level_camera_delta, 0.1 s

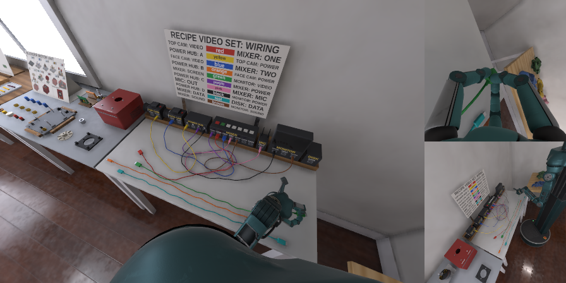R 342 648 186, 86 51 -8, 18 -43 -89, 8, tips 0 -18 151, -1 -1 145, -15 9 151. Base. Head -18 50. Camera 734, 0 76 65, 100 0 0

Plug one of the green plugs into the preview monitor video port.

R501490533500481499492t500514494i496498498m517487489 B500500500
